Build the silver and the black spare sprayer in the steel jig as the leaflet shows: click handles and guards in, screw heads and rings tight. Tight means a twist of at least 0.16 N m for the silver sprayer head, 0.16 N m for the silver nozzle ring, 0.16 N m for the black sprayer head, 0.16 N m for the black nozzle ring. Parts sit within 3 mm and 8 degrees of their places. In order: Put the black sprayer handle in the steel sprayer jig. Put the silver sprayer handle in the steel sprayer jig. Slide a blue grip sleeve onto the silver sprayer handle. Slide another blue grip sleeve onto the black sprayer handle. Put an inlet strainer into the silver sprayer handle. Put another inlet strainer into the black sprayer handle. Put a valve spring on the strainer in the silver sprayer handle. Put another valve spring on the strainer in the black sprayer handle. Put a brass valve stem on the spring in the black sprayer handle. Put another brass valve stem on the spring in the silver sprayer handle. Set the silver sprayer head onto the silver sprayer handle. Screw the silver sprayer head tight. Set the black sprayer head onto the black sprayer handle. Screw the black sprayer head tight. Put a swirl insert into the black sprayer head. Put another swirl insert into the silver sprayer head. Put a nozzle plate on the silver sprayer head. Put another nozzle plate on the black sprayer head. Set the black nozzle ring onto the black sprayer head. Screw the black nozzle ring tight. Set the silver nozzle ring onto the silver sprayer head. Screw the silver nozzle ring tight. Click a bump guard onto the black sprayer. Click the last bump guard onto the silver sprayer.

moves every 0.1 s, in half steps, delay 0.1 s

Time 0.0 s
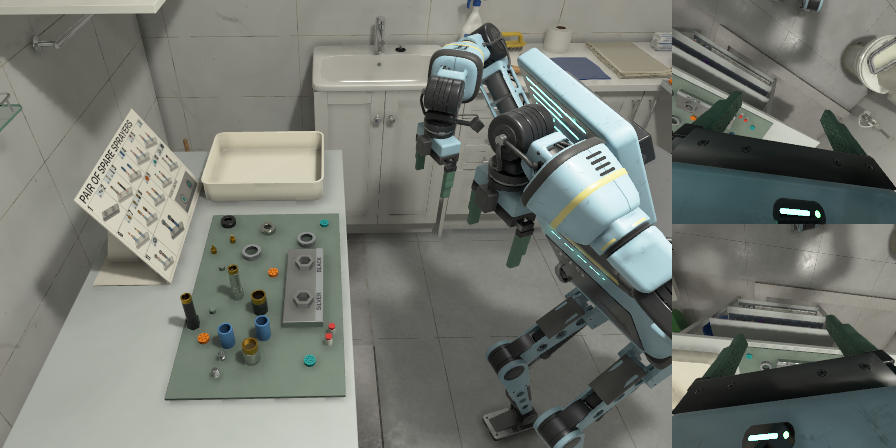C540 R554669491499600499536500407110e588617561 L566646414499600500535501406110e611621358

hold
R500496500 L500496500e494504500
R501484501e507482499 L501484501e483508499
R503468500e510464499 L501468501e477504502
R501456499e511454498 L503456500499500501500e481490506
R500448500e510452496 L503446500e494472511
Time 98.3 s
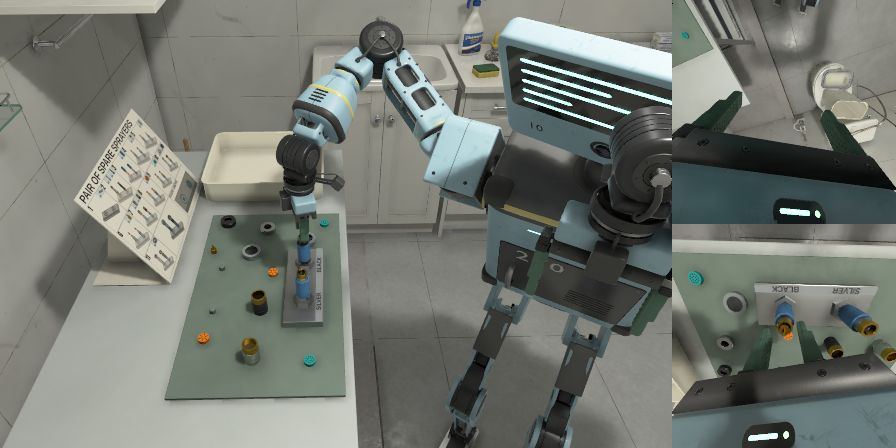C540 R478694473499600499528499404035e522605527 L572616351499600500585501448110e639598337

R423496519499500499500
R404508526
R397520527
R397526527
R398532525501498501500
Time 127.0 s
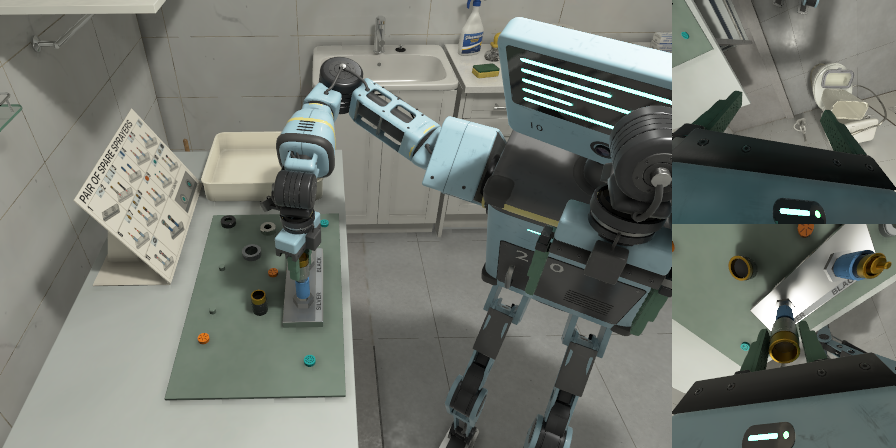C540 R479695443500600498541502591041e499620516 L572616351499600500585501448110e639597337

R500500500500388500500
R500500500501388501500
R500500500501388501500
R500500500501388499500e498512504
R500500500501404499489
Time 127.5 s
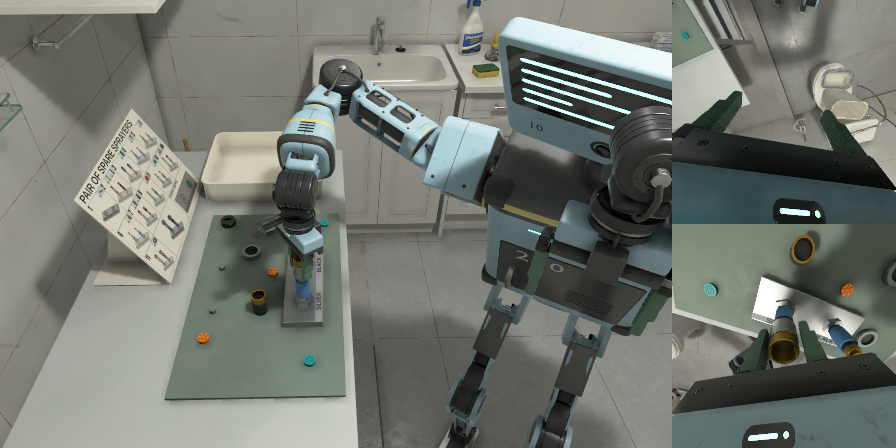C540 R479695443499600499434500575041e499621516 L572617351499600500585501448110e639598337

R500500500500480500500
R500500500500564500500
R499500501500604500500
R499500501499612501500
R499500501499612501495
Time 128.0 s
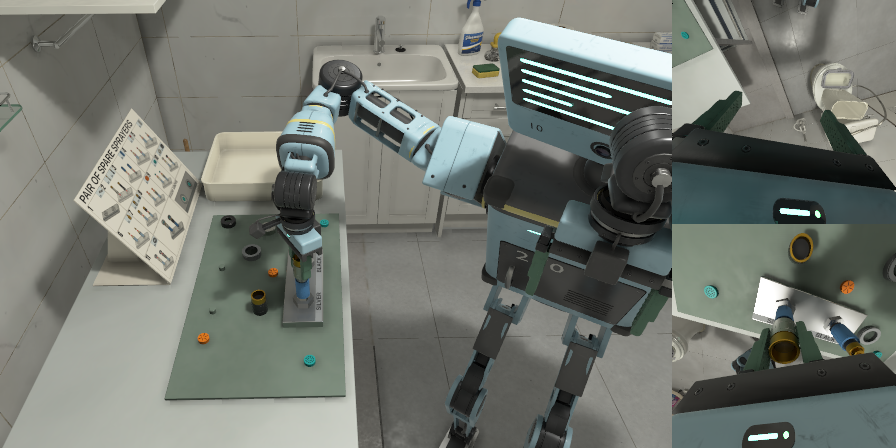C540 R479695443500600499454501589034e499622516 L572616351499600500585501448110e639598337

R500500500500612500500e500498500
R500500500499612501500
R500500500499612501500
R500500500499612501500
R499500499499612501500
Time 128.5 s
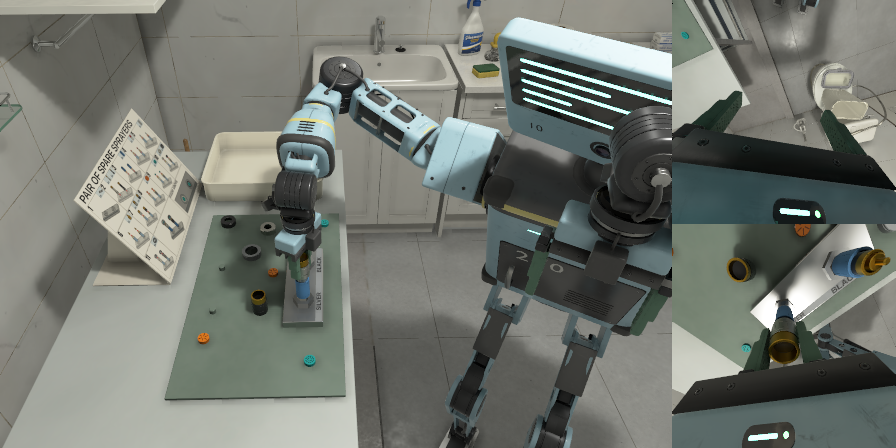C540 R479695443500600499553501585034e499620515 L572616351499600500585501448110e639598337

R499500499499612501500e500496497
R499500499499614501500
R499500499499614501500
R499500499499612501500
R497500497499612501500
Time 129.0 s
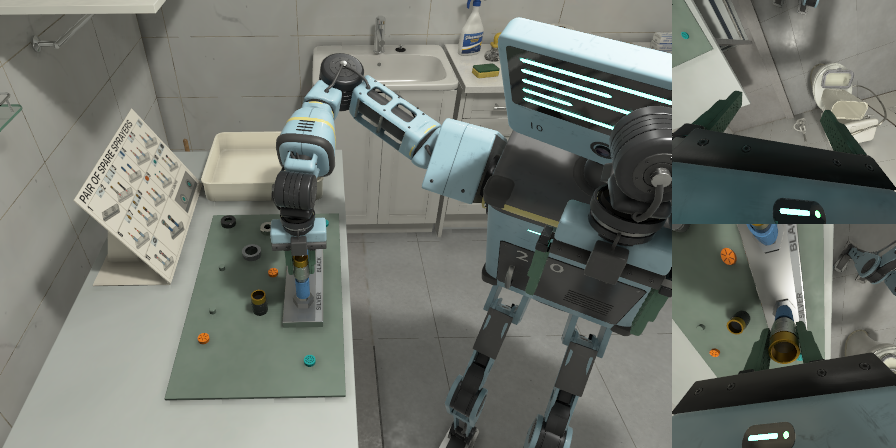C540 R480695443500600499600500496034e499618515 L572616351499600500585501448110e639598337

R496500498500610503500e501492499
R496500498498612504500
R496500498498612504500
R496500498500612503500
R496500498500612503500
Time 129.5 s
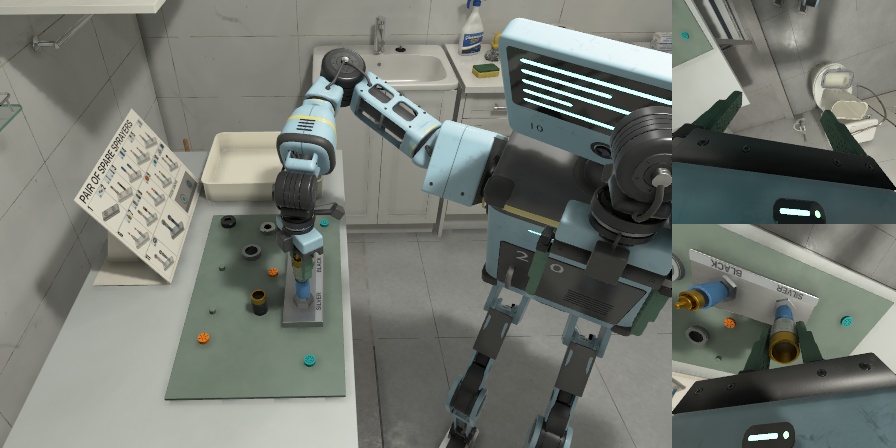C540 R480695443500600498548498412034e500615514 L572616351499600500585501448110e639598337

R494500500500612503500
R494500500500606503500e502492496
R494498500500566503500
R496498501500524503500
hold
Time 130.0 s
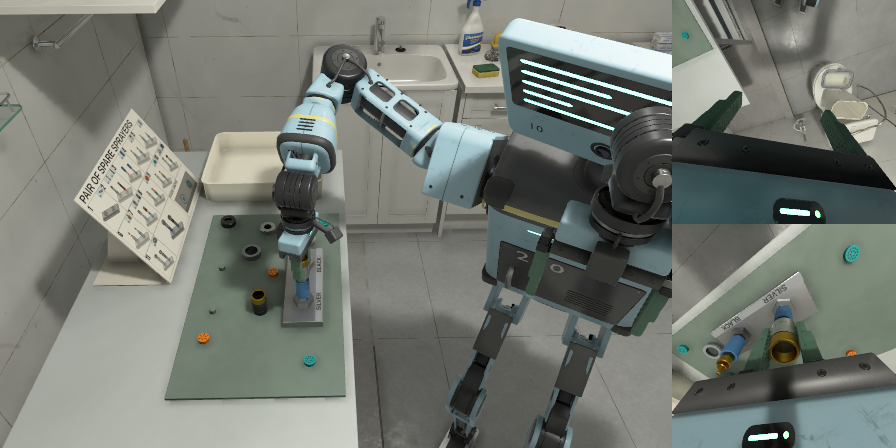C540 R480695443500600498469498405034e500612512 L572617351499600500585501448110e639598337

hold
R496498501501454501510
R496498501501408501506
R497500500501388501500
R500502500501386501500
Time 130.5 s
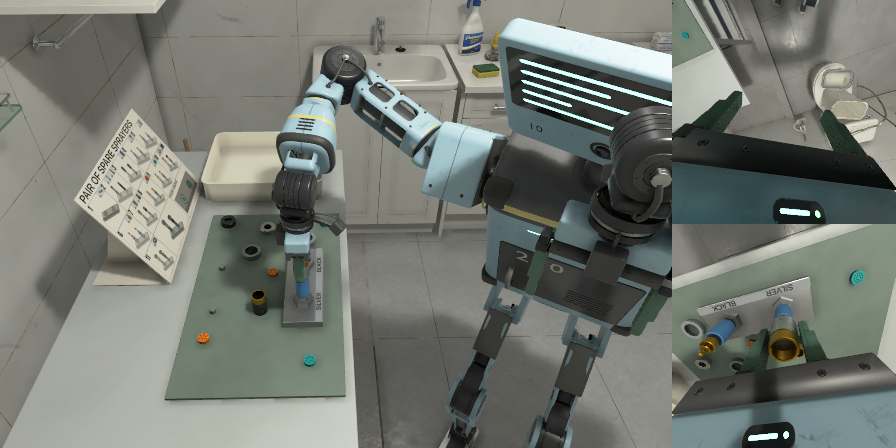C540 R479695443500600498511498401040e500613513 L572616351499600500585501448110e639598337

R500500500500388500500
R500500500501388499500
R500500500503388500500
R500500500501390501500
R500500500500388500500
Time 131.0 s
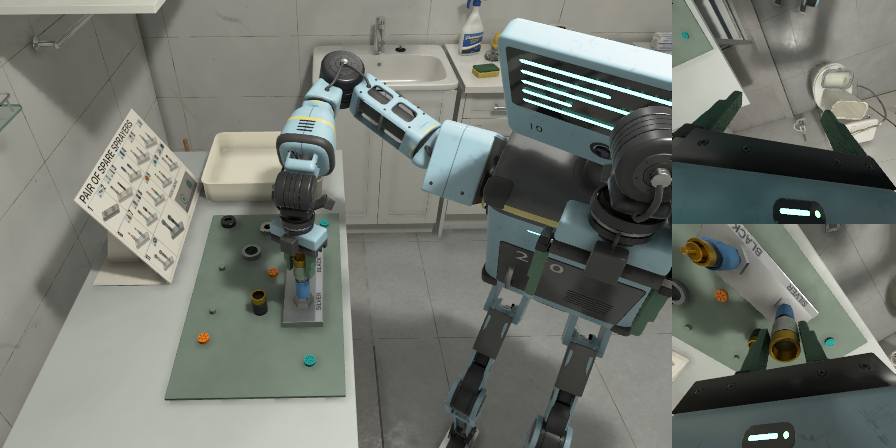C540 R479695443499600499591500460040e500616514 L572617351499600500585501448110e639598337

R501500501501388499500
R500500500501388499500e497516506
R500500500500388500500
R500502500500388500500
R500500500501388501500
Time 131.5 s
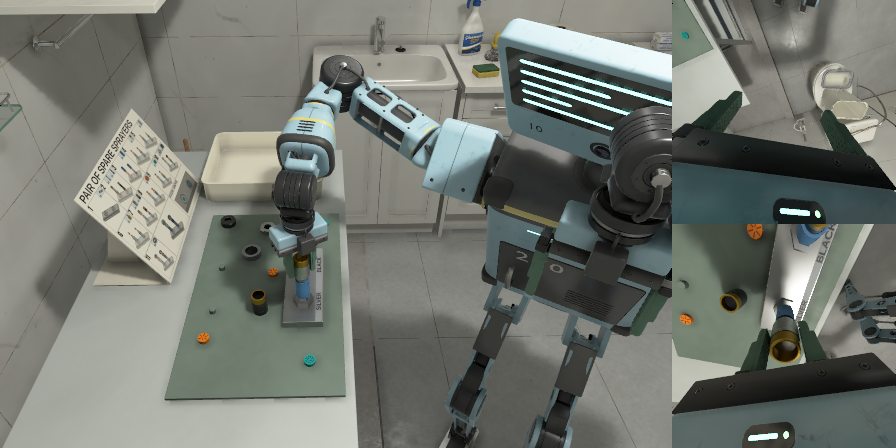C540 R479695443499600498581502559040e499619515 L572617351499600500585501448110e639598337

R500500500501388501500
R500500500501388499500
R500500500501390499500
R500500500500388500500
R500500500500388500500e498512504
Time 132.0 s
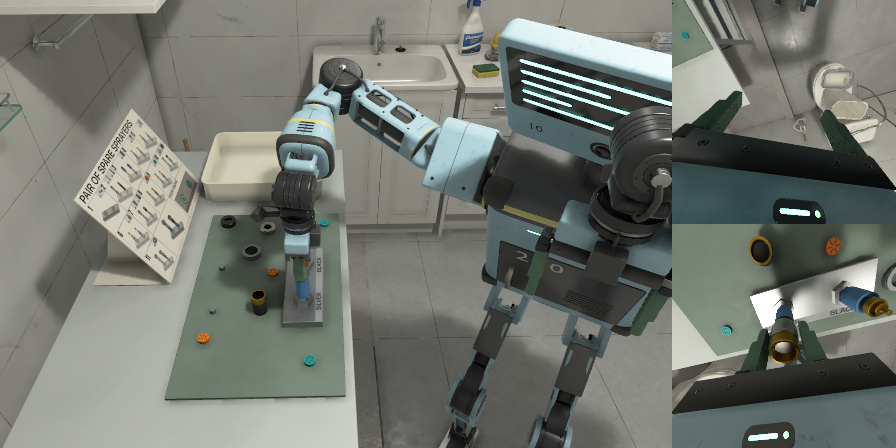C540 R479695443500600499491501600040e499621516 L572617351499600500585501448110e639598337

R500500500500388500500
R500500500500388500500
R500500500500404500490
R500500500500482500500
R499500501501564501500
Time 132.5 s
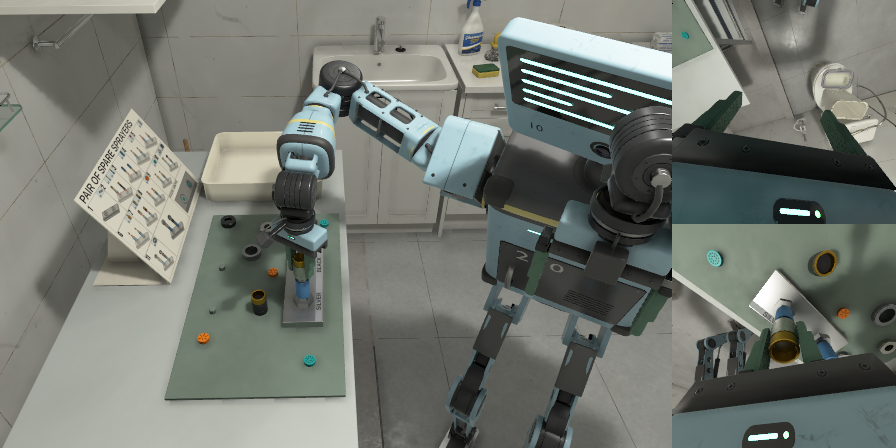C540 R479695442500600498416501555034e499623516 L572617351499600500585501448110e639598337

R499500501500604500500
R499500501500612500495e500498500
R499500501500612500500
R500500500500612500500
R500500500500612500500
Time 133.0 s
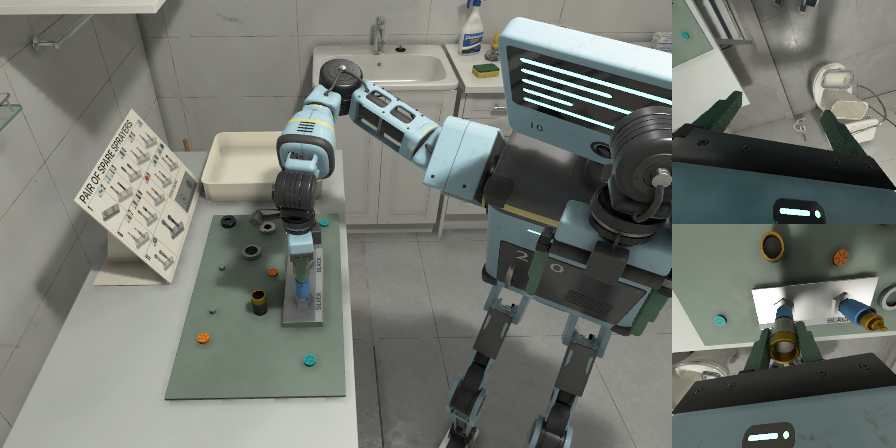C540 R479695443500600498494502600034e499622516 L572616351499600500585501448110e639598337

R500500500499612501500
R500500500499612501500
R499500499499612501500e501498501
R499500499499612501500
R499500499499612501500
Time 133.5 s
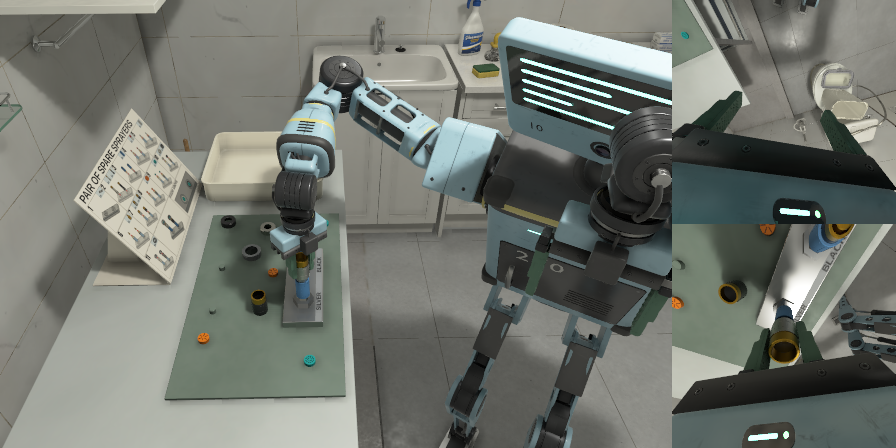C540 R480695443500600499583501556034e499620515 L572617351499600500585501448110e639598337

R499500499499612501500
R499500499499612501500
R497500500499612501500
R496500498500612503500
R496500498500612503500e501494499
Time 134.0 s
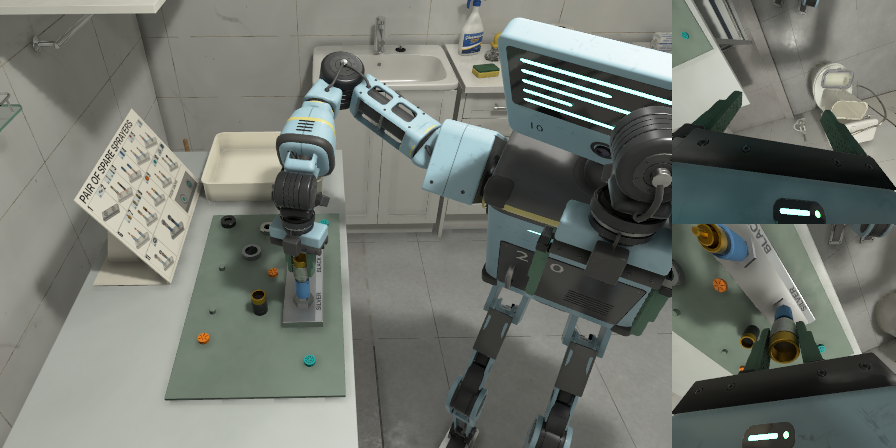C540 R480695443501600499590499457034e500617514 L572616351499600500585501448110e639598337

R496500498498612504500
R496500498500612503500
R496500498500612503500
R494500500500612503500
R494500500500604503500
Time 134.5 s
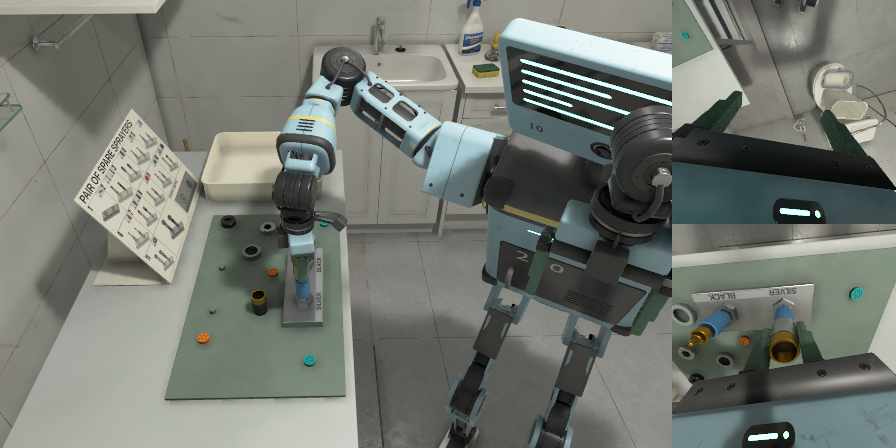C540 R480695443501600498508498400034e500614513 L572616351499600500585501448110e639598337

R496500501500566503500
R496500501500524503500
hold
hold
R496500501501454501510
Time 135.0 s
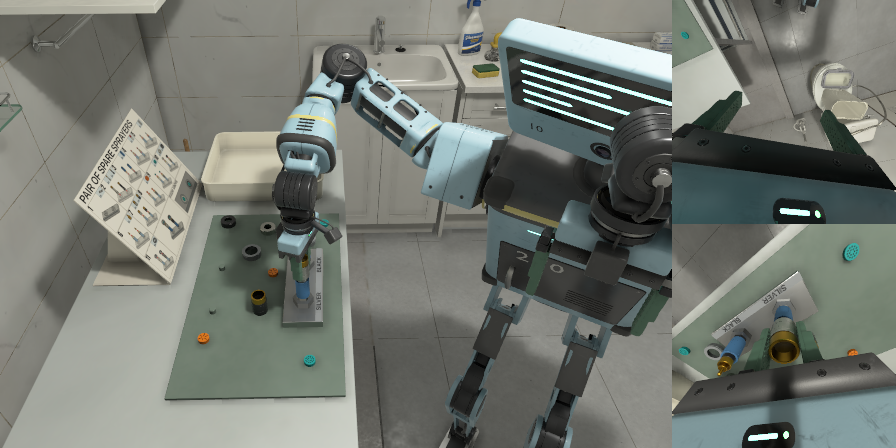C540 R480695443501600498469498405034e500612512 L572616351499600500585501448110e639598337

R496500501501408501506
R497500500501388501500
R500500500501386501500
R503500500500388500500e497518508
R503500500500388500500
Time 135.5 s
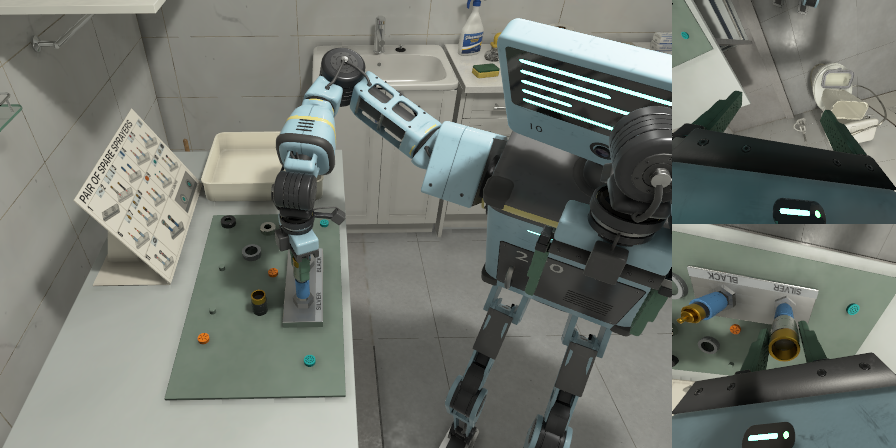C540 R479695443500600499542499409040e500614513 L572616351499600500585501448110e639598337

R500500500501388501500
R500502500501390501500
R500500500501388499500
R500500500501388499500
R500500500500388500500
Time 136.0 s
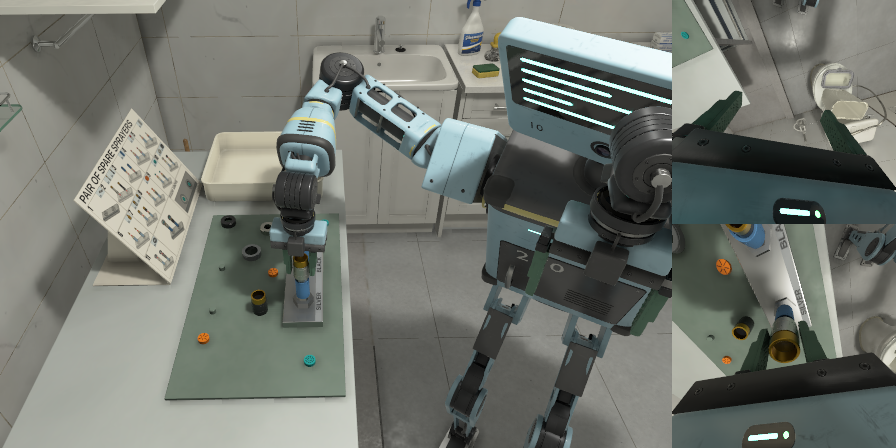C540 R479695443500600499600500501040e499618515 L572617351499600500585501448110e639598337

R500500500500390500500
R500500500501388501500e498514504
R500500500501388501500
R500500500501388499500
R500500500501388499500
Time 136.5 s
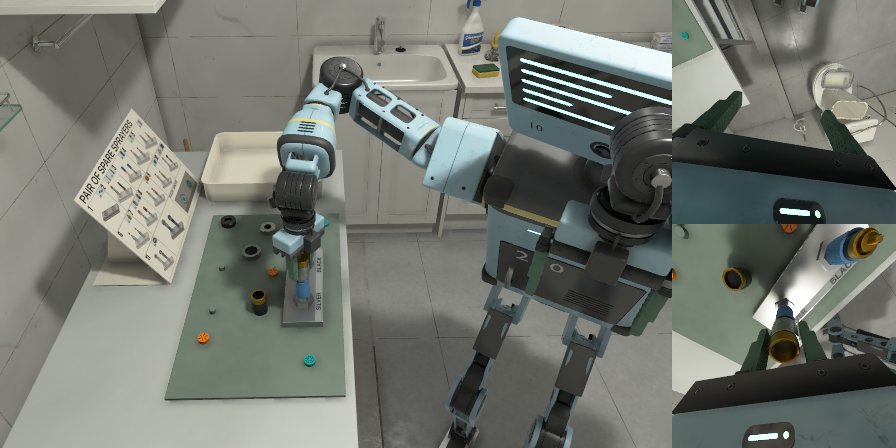C540 R479695443499600498550502587040e499620516 L572617351499600500585501448110e639598337

R500500500500388500500
R500500500500388500500
R500500500500390500500
R500500500500388500500e499512501
R500500500500388500500
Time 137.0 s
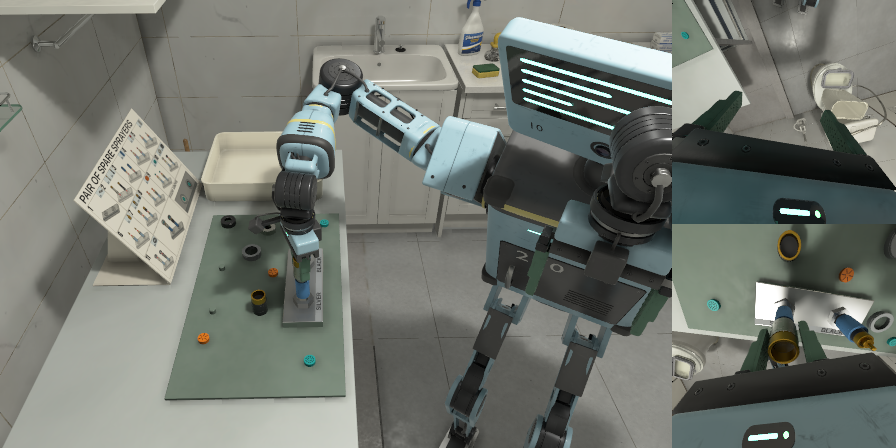C540 R479695443500600498460501592040e499621516 L572616351499600500585501448110e639598337

R500500500501402501490
R500500500501480501500
R500500500500564500500
R499500501499604499500
R499500501500612500500
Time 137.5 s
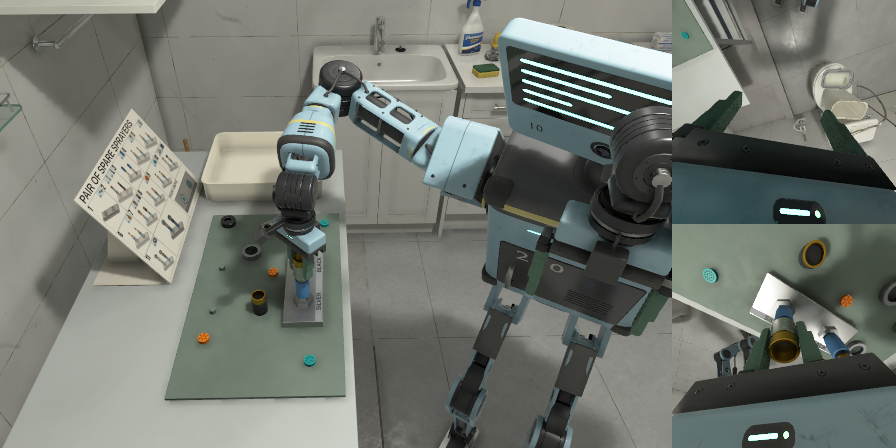C540 R479695443499600498429500570034e499622516 L572616351499600500585501448110e639598337

R499500501500614500495e500498500
R499500501499612501500
R500500500499612501500
R499500499499612501500
R499500499499612501500
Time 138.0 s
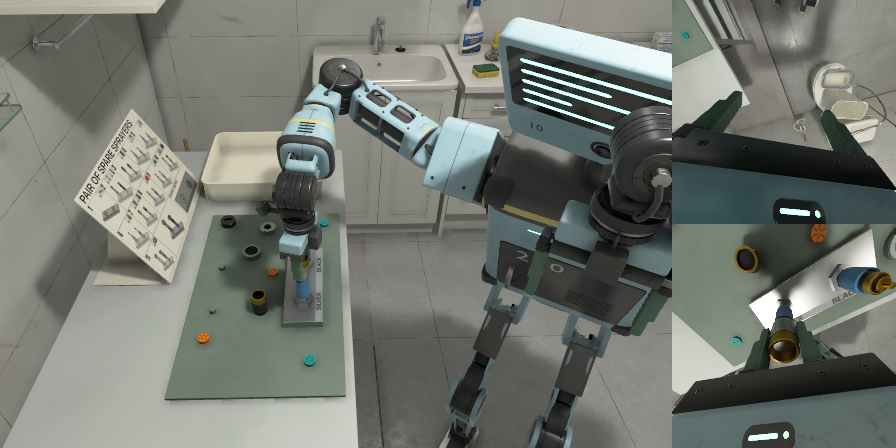C540 R480695443500600499525501597034e499621516 L572616351499600500585501448110e639598337

R499500499499612501500
R497500500499612501500e501496499
R497500500499612501500
R497500500499612501500
R497500500498612504500
